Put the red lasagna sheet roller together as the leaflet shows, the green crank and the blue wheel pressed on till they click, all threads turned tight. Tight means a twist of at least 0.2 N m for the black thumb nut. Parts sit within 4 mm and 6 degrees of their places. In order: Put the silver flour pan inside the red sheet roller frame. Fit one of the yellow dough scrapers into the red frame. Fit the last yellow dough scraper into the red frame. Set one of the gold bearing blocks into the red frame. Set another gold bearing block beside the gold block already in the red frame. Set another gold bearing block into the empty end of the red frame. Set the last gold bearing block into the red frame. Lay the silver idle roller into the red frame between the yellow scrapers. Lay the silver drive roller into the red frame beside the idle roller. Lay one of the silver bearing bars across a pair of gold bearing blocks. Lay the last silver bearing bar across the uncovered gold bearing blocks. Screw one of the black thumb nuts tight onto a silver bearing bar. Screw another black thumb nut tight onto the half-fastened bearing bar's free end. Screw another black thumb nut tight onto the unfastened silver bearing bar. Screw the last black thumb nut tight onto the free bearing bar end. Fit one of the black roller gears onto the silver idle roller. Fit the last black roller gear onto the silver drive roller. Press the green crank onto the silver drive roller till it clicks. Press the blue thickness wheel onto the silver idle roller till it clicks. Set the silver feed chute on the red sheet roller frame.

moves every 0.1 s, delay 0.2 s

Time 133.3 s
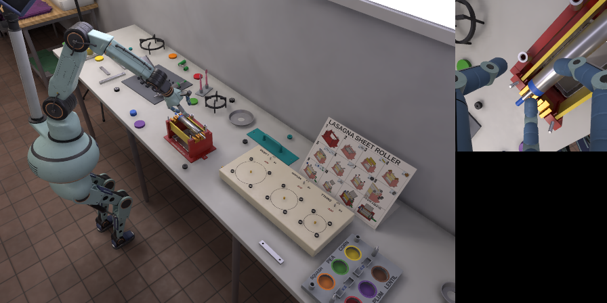C544 R444765609539588528449546427061t500461647i533519647m467519647e345669601

R483499551490483501500
R484500550491483501500
R484499551492482501500
R483500551492482502500
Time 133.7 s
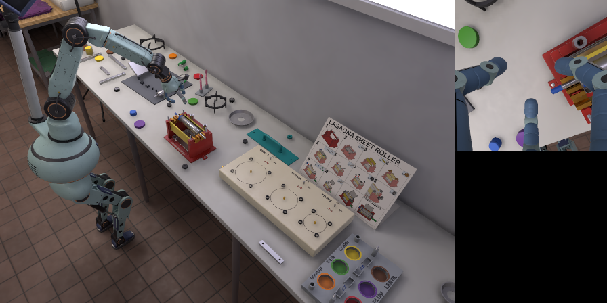C544 R437765631532592522469532410062t500461647i533519647m467519647e340667609

R484500550492483502500
R484500550492483502500
R484500551492482502500
R484500550493482503500
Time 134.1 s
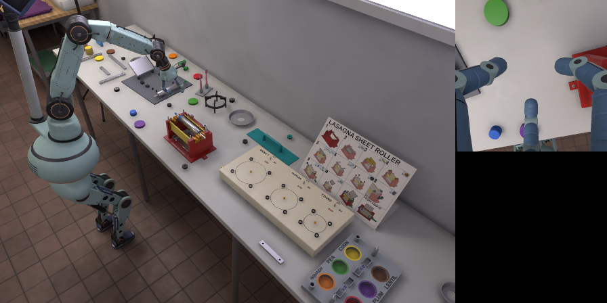C544 R430764653524596517494519402062t500461647i533519647m467519647e339669616

R484500550494482503500
R484502550494482503500
R483504551494482503500
R484508549494482504500
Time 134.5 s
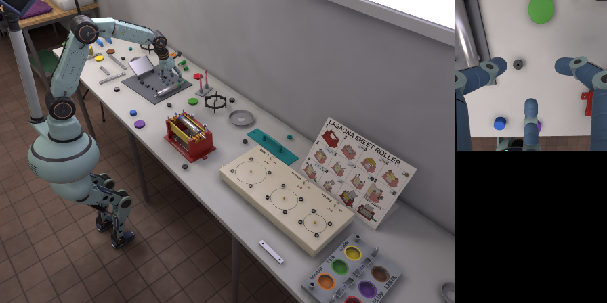C544 R422765675517598511521508402062t500461647i533519647m467519647e342672625

R484514548495482504500
R486523543495481504500
R488533537495481504500
R492541527496482505500
